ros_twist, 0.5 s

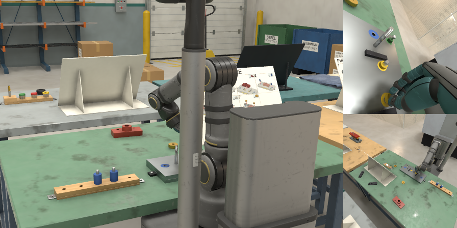R 294 -44 52, -5 1 -100, -70 -71 3, 2, tips 13 32 105, 21 46 106, 5 46 106. Base. Camera -873 612 578, 86 -43 -28, -44 -90 2

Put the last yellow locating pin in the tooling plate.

twist: {linear: {x: 0.000, y: 0.001, z: -0.012}, angular: {x: 0.00, y: 0.00, z: 0.00}}
gripper: {position: 0.007}
thumb: {thumb_x: 0.001, thumb_y: -0.019, thumb_z: 0.005}
index: {index_x: 0.002, index_y: 0.011, index_z: 0.002}
middle: {middle_x: 0.000, middle_y: 0.015, middle_z: 0.005}
cmd_vel: {linear: {x: 0.000, y: 0.000}, angular: {z: 0.000}}
